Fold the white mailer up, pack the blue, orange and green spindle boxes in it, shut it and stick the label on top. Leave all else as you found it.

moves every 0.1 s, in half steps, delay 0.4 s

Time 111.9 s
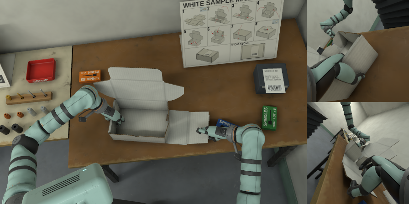C564 R525784346457589517417453530023t515515589i513565592m505536562e551772265 L432789365493600503404493528003t516467604i518451604m503453602e357751329

R478478504508500520500t498499501e478520504
R477480505506500516500t498498502e479516505
R479484505503500510500t497498502e487508505
R498488503498500496500t497497502
R513492502493500485500t497497502
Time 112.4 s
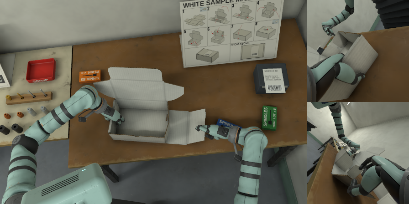C564 R521776346438575524430434526021t515517589i513565592m505536562e548774264 L432789365493600502404493528002t516467604i518451604m503453602e357751329

R513496499495500487500t500498501 L498522496
R506498499t501499500
hold
hold
R516530499495500489500
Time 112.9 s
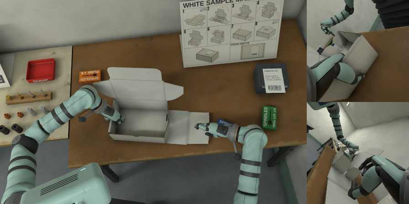C564 R521773346439576523429435527024t512514591i513565592m505536562e548774265 L432789365493600502404493528002t516467603i518451604m503453602e357751329

R530564496490500476500
R522570496488500472500
R508562499491502474500
R494536501494502484500
R483510503
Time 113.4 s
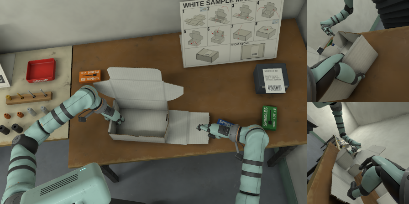C564 R524778346445581521424441528025t513513591i513565592m505536562e550773265 L432789365493600502404493528002t516467603i518451604m503453602e357751329

R475500504
R473498503
R478494504
R480488503
R473476503502500501500e491506506
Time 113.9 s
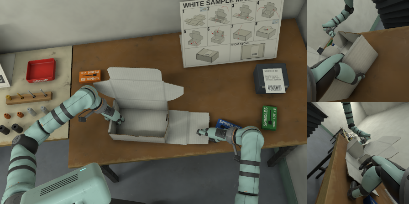C564 R524789346458589516417455532025t513513591i513565592m505536562e550773264 L432789365493600502404493528002t516467603i518451604m503453602e357751329

R463466503502500504500e489506509
R461456507e497498515
R460446511500498500500e504490522
R463436518500498497500e510480534
R464432526497500493500e511470547
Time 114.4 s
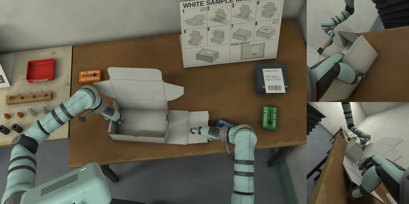C564 R517786346458589517417454532025t513513591i513565592m505536562e548775265 L432789365493600502404493528002t516467604i518451604m503453602e357751329

R457438533493502485500e509462560
R444448537492500477500t500501499e503452571
R438458539491500474500e494450577
R433464538490500476500e484452577
R429474531491500479500t501500500e475460573
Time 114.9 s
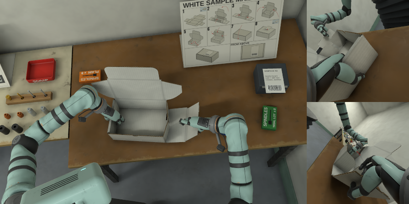C564 R507770351461591515415458532025t513513591i513565592m505536562e549771273 L432789365493600502404493528002t516467603i518451604m503453602e357751329

R424482524492500480500t500501500e468466566
R420492516494500481500e461474558
R420502512494502484500m501500500
R430520509495500487500t499501499
R447528506496500492500t500504498
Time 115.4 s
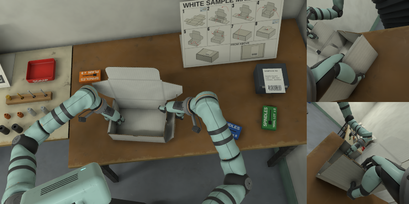C564 R490761360483598506408482535026t515513590i513565592m505537562e547758293 L432789365494600502404493528002t516467604i518451604m503453602e357751329

R492500501500502503500t501509497
R540470496503502510500t503512497m501495493
R571462487505500513500t503512496m500496493e547498465
R585466477504500512500t502508496m500497496e551502456
R590468471502502511500t502505497
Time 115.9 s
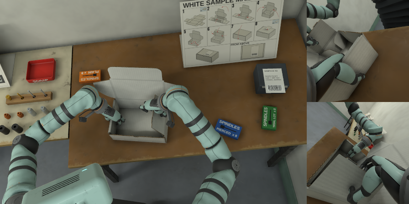C564 R475763362499600501406498535036t511505592i513565592m505540569e537752305 L432789365493600503404492528002t516468604i518452604m503454601e357751329

R590470471503500510500
R590482483503494510500t500498501m500500501
R596496497503488510500t499495503m500501502
R597504505503484510500e517496480
R589508509501484508500t498497502e509494491
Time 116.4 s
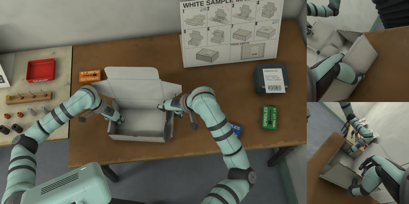C564 R494754357489599504407489535019t515519588i513565592m505536561e549750296 L432789365494600502404493528002t516467604i518452604m503453601e356751329

R555506505501490506500
Rt499499500
R503498500
hold
hold
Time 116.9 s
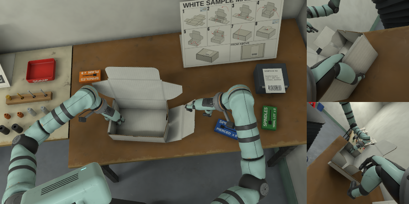C564 R518754357480598505405479524025t514514591i513565592m505536562e557748288 L432789365493600502404493528002t516468604i518452604m503453601e357751329

Rt500499503i500503504m500500503
Rt501493510i501510511m499502517
Rt501484513i502518512m498519535
Rt500481509i504519507m498546537
Rt500484503i504511502m499545524
Rt499492500i503504500m500530508
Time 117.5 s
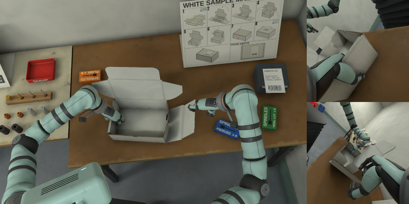C564 R519754357480598505405479523026t513513591i513566593m505536563e557747288 L432789365493600502404493528002t516468604i518452604m503453601e357751329

Rt499496499m500516500
hold
R506502499500498503500t499506501i500498501m500499499
R536514487502492511500t500512501i500492501m500490499
R561528477503488520500t500515501i500488501m500489500
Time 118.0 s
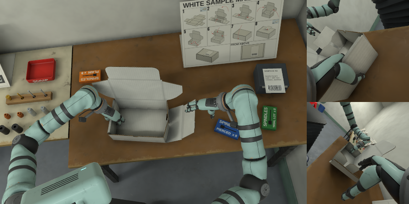C564 R519754357480598505405479523081t514491604i517589604m503582606e558747288 L432789365493600502404493528002t516468604i518452604m503453601e357751329

R533544484504490518500t500511500i500488500m500488500
R490558497504494512500t500504500i500496500m500495500
R467564506501496508500t500502500i500496500m500495500
R462560505500496507500t500505500i500498500m500499500
R452532505499498504500t500512499i500494500m500498500
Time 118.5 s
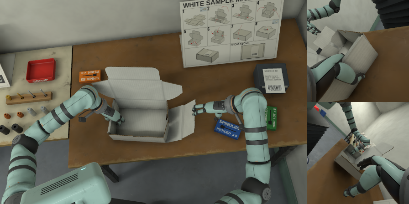C564 R527757355472596506406471518067t513501605i518580606m503580605e559749284 L432789365493600502404493528002t516468604i518452604m503453601e357751329

R441498507500498503500t501519498i500489500m500496500e474522513
R435482508502498504500t500496500i500499500m501500500
R437478506501500506500i500503500m500501500
R437480506501500506500
R437484506501500506500m500502500
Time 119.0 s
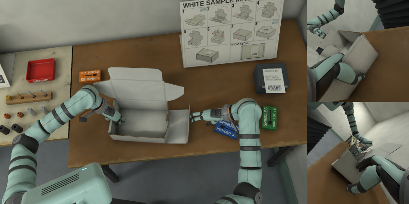C564 R519771355462592506409462514049t513510604i518572606m503572605e553760283 L432789365492600503404492528002t516468604i518452604m503454601e357751329

R437488506501500506500
R437492506500500507500
R437496506501500508500i500501500
R438504508501500508500m500499500e457526511
R449520510500500507500i500503499
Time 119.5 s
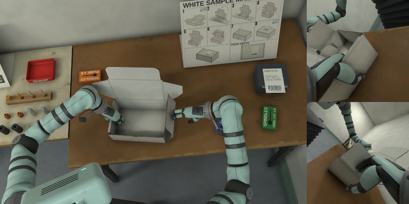C564 R502766357458591507410458513052t513507604i518571606m503572605e547763287 L432789365493600502404493528002t516468604i518452604m503453601e357751329

R465534512501500506500
R481544509502500501500i500502500
R492546504500502497500
R496530499i500499501m500500501
R498510499500500497500i500499500
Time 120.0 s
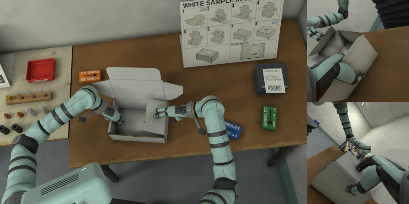C564 R485767359452587507414451513052t513507604i518571605m504572605e537769290 L432789365493600502404493528002t516468604i518452604m503453601e357751329

R499500502
Ri500499500
R499500502500500497500t500503500
R498506499498500486500t500505500i500501500
R498514499496498475500t500505500
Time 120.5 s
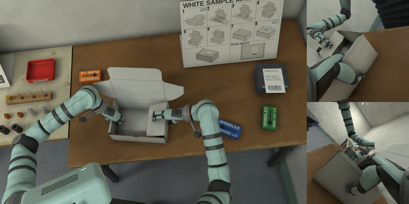C564 R483776360452587507414451513054t513506604i518573606m504573605e534772289 L432789365492600502404492528002t516468604i518452604m503453601e357751329

R497518500496498470500t500506500i500495500m500497499
R496518499496498470500m500496499
R496518499495500469500t500505500i500494500m500495500
R497520500494500467500t500505500i500495500m500495500
R497518500496500468500t500506499i500495500m500496500e496486519
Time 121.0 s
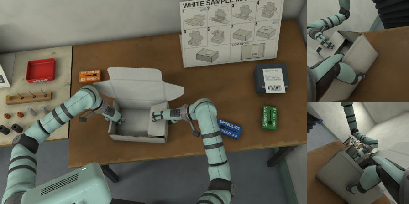C564 R483778359461592506409460513051t513510604i518573605m504573606e535770290 L432789365492600502404492528002t516468604i518452604m503453601e357751329

R497516500496500470500t500507499i500495500m500496500
R497516500495500472500t501508499i500494500m500495500
R497514500496500475500t501509499i500494499m500495500
R497508500499500484500t501510499i500493499
R494504501t501510498i500494499m500497499
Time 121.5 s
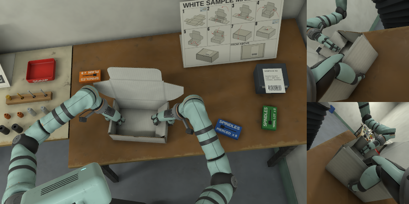C564 R484783359489599502401489513039t513515604i518566605m504567605e536766295 L432789365492600502404492528002t516468604i518452604m503453601e357751329

Rt501510498i500494499m500497499
Rt500505499i500497499m500498499
Rt500504500m500499500
R494502501t501512497i499492498m500496499
R497504500t501514496
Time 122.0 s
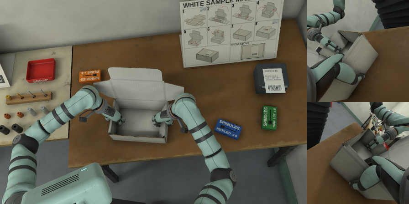C564 R485786359506600500401506513028t513521604i518561605m504562605e536763298 L432789365492600503404492528002t516468604i518452604m503454601e357751329

R498504499t501515496i500491498
R501502498m500496499
R503502500t501515496i500491498m500496499
R503500500t502517495i499487497m500492498
R503500500t502517495i499486497m500492498
R503500500t502517494i500486496m500491498
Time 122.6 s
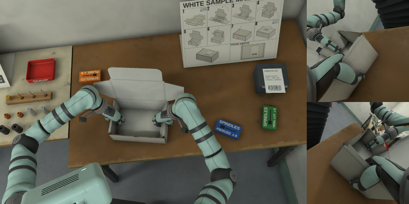C564 R485786359507600500401507513025t513523603i517559604m504560604e536763298 L432789365492600502404492528002t516468604i518452604m503454601e357751329

R506500499t502518494i500485496m500492498
R506500499t502519493i500485495m500491497
Ri499484495m500490497
Rt502518493i499482493m501489496
hold
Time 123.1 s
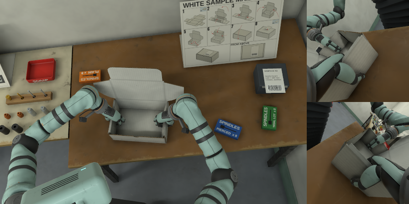C564 R486786359507600500401507513017t513528603i517556605m503557604e537763297 L432789365492600502404492528002t516468604i518452604m503454601e357751329

Rt503520492i500482493m501489496
Rt503521491i500481493m500489496
Rt503522490i500480492m500489496
Rt503523489m500488495
Rt503525488i497480491m500488495
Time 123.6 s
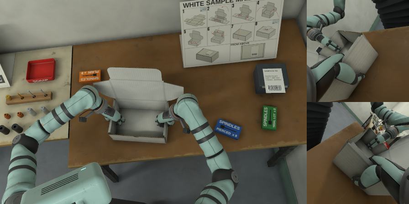C564 R487786359507600500401507513010t513531602i517554604m504555604e537762297 L432789365492600502404492528002t516468604i518452604m503454601e357751329

R500500497t503526487i494481491m500489495
Rt504527486
Rt505527486i497480490m500488495
hold
hold
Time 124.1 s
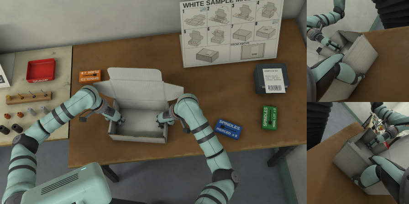C564 R487786359507600500401507514006t513532602i521550604m504551604e538763297 L432789365492600502404492528002t516468604i518452604m503454601e357751329

R499502502 L497512498498488496500t502469483i499517492m501504499
R499504502t504522489i498483492m501490494 L494504498499476494500t500485494i499508497m500502500
R497506500t503518492i498485494m501491495 L494496498499472494500t501500500i501500500m500500499
R497508500t503515494i500487495m501493496 L496488499499472494500t501501500i502499500m500500499
Rt503513495i502489496 L498468499500482490500t501501500i501499500m500500499
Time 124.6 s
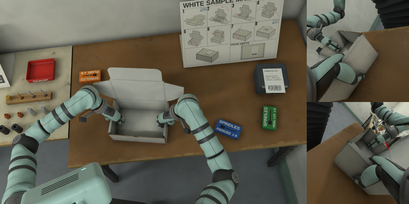C564 R487786358507600500401507513005t513533602i518550604m503551605e538763297 L432789365492600502404492528002t516468604i518452604m503454601e357751329

Rt503512496i501491497m500495498 L497448498499494487500t501501499i501498500m500499499
Rt502511496i500492497 L497432498499500487500t501503499i501496500m500498499
Ri499493497m500496498 L497420498499500487500t499507500i500493501m500495501
Rt502511496 L503418495499498484500t498507501m500492502
Rt502510497i499494498 L515424489497496483500i500497501m500495503
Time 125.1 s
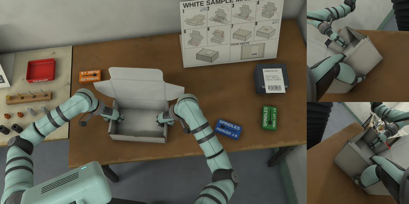C564 R487787359507600500401507513005t513532603i517549604m504550604e538763297 L432785364496600500400496506008t515470604i517450604m503450602e352750327

Ri500494498m500497499 L537438475500488483500t498502501i500501501m500499502e508498503
L554456465500482483500i500501500
Rt502511496i500493498m500496499 L537476475498488489500
L514492490
hold
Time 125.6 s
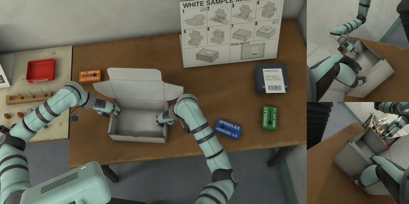C564 R487787359507600500401507513005t513532603i517549604m503550603e537763296 L433765363510600500401510504022t514477604i518443605m503442604e348743328

hold
L537498482502496494500t500496500i500502500m500503500
L575496467501494488500t500494500i500504500m500505500
L588496462501494488500t500494500i500504500m500505500
L588496462501494488500t500494500i500504500m500505500
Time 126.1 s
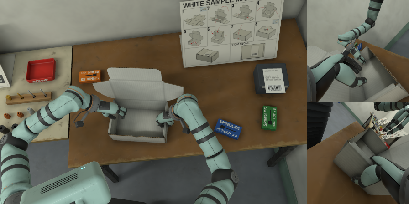C564 R487787359507600500401507513005t513532603i517549604m503550604e537763296 L441759359517598501402517496022t513478605i518444605m503443605e350744328

L583496466503494490500t500494500i500504500m500505500e563526508
L578498470t500494500i500504500m500505500e566518510
L568502477500506507500t500494500i500505500m500505500e569492520
L558508487499514522500i500505500m500505500e575468526
L555508492500518527500i500505500m500505500
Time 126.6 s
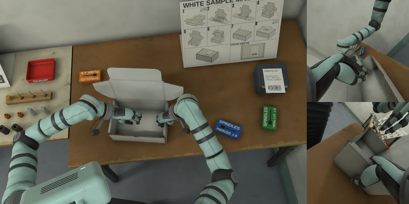C564 R487787359507600500401507513005t513532603i517549604m503550604e537763296 L459759351525597502404526491010t513471605i518448605m503449605e361748331

L549510493499516526500t500498499i500504500m500502500
L536524494500510517500t501489496i499506497m500503498
L523534495t502482492i499511495m501505497
L511526498t503475487i498515492m501508495
L503518500t502483492i499511495m500505497
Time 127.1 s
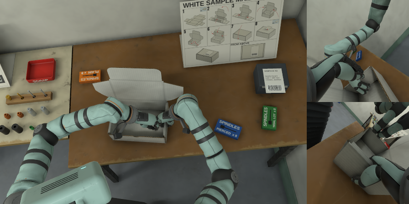C564 R487787359507600500401507513005t513532603i517549604m503550604e537763296 L477760347515599501401515499000t513464605i518454606m503457606e380744337

L498516499t501493497i498505498m500502499
L498516499t500501500i498500500m500499501
L498524499m500499501
L499530502i500499501
L500522503
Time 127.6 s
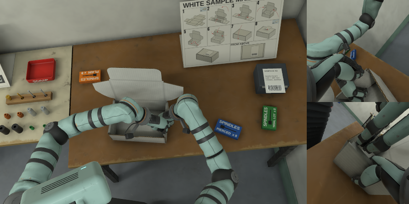C564 R487787359507600500401507513005t513532603i517549604m503550604e537763296 L483768346507600500400507503000t513459603i520457605m504459604e388744337

L499512502t500497498
L499496502i501498500
L498476503
L483454503500498497500t500498499
L463444503500496493500
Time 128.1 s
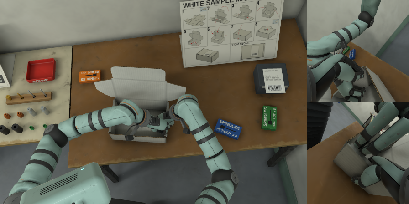C564 R487787359507600500401507513005t512532603i517549604m503550604e537763296 L483770345508600500400508503000t512464604i518458605m504460604e387746336

L447458509500490486500
L440478516500484480500
L437488516499482477500t499498500i499501500e425542474
L441492514501484478500
L463494508
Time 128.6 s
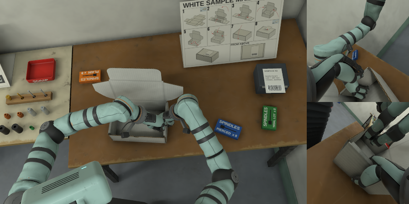C564 R487787359507600500401507513005t513532603i517549604m503550604e537763296 L479762347510600501401510502000t512462603i519455605m503458605e383743337

L489496502500498497500i500502499
hold
hold
L530504489500508510500
Rt501510497m501495498 L558510480499516522500i499502500
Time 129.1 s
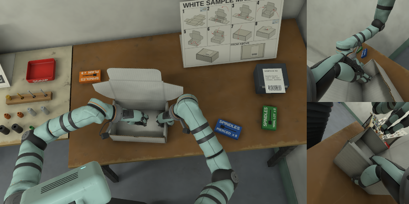C564 R487787359507600500401507513005t513532603i517549604m503550604e537763296 L465759351527596504404527489000t512462603i519455606m503458605e365750332

L569510478499518526500
L567510479500518524500
L550520484501512516500
L533528492500504507500
L515524496
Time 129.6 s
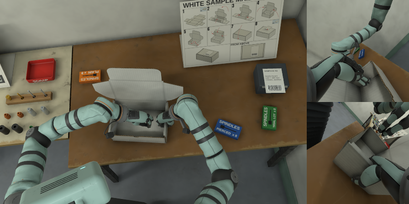C564 R487787359507600500401507513005t513532603i517549604m503550604e537763296 L471760349520598502402520494000t512462603i519455605m503458605e373747335

L502516497
L498512499
L498512499m500501499
L498514499
L498520499
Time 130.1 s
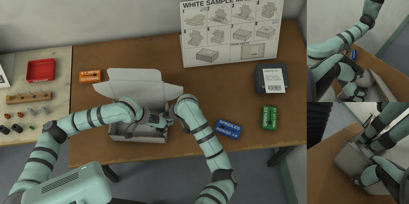C564 R487787359507600500401507513005t513532603i517549604m504550604e537763296 L483766346506600500400506503000t512462604i518455606m503458605e387743337

L498524499
L500516500m500499501
Rt502511496 L498516499
L498516499
Li500499500
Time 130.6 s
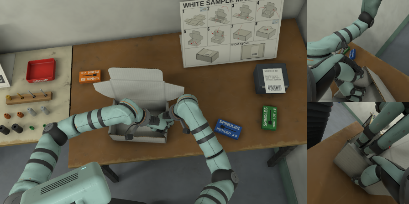C564 R487788359507600500401507513005t512531603i517548604m504550604e537763296 L483770346507600500400507503000t512463604i518457605m503459604e387745336

hold
hold
L500506500
L498494499499502502500t500498498m500497501
L497486500499504502500
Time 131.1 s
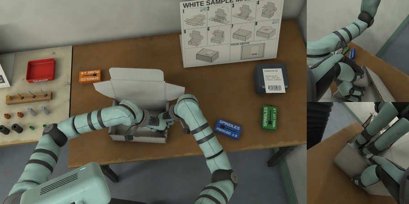C564 R487788359507600500401507513005t512531603i517549604m504550604e537763296 L483770346508600501400508503000t512464604i518457605m503460603e387746336

L498478499499504502500t500498499
L502478497500508500500
L507482497500514500500
L506488499500510500500
L501494498m500501500
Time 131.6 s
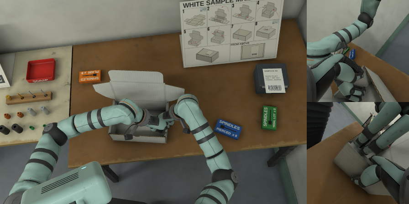C564 R487788359507600500401507513005t513532603i517549604m504550604e537763296 L482769346507600500400507505000t512463603i518456605m503458604e387745337

hold
hold
hold
hold
L498498499i500502499
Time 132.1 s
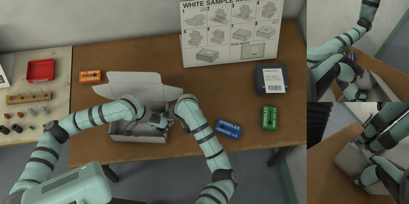C564 R487788359507600500401507513005t513532603i517549604m504550604e537763296 L484766346507600499401507512000t512463603i518455605m503457604e389742337

hold
L497498498
Lt500498500
Rt503511496 L498498499
hold
L501500498t500498499
L504504498
L504506498
L502504497
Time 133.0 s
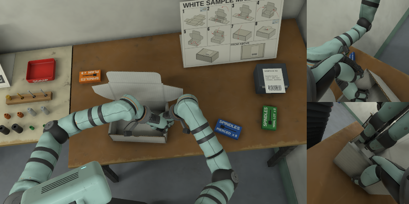C564 R487788359507600500401507513005t513532603i517549604m504550604e537763296 L483766346507600499401507512000t512463604i519455605m503458605e388743337

L501506498
L498512499
L498518499e503520492
L498526499
L498530499
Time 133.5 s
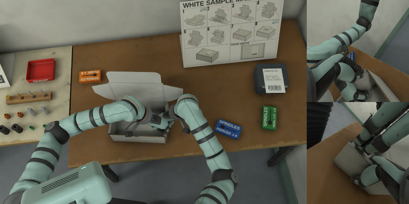C564 R487788359507600500401507513005t513532603i517549604m504550604e537763296 L484768346507600499401507512000t512462603i519455605m503458605e389743337

hold
hold
Lt502484493i499507497m500503499
Lt504471484i498515492m501507496
Lt506465478i498520489m501509495
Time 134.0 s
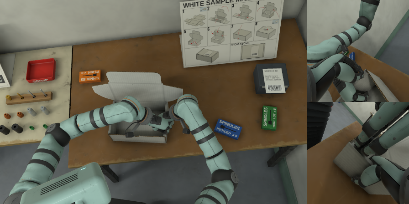C564 R487788359507600500401507513005t513532603i517549604m504550604e537763296 L485768345509600499401509512000t512464604i518458604m503460603e390745336

hold
L493524503
L493514503t507464479i498519489
L493504503
L492496501t506468482i498517490m501508496
